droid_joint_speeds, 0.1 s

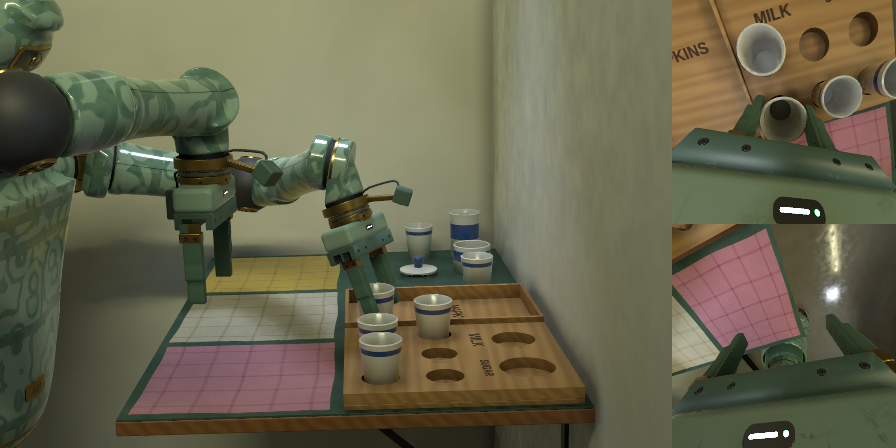R joints 132 32 -101 112 -100 103 -134, 457 -106 167, 0 0 -100, 0 -100 0, 110. L joints 90 26 -68 88 98 -107 68, 641 108 75, 32 -13 -94, -38 -92 -1, 53. Torso joints 194. Base. Camera 773 -1188 467, -14 97 -21, 99 14 -4

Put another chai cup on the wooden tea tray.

[0.00, 0.00, 0.00, 0.00, 0.00, 0.00, 0.00, 0.00, -0.05, 0.00, -0.01, 0.00, -0.07, 0.05, -0.02, 0.54, 0.000, 0.000, 0.000, 0.00]
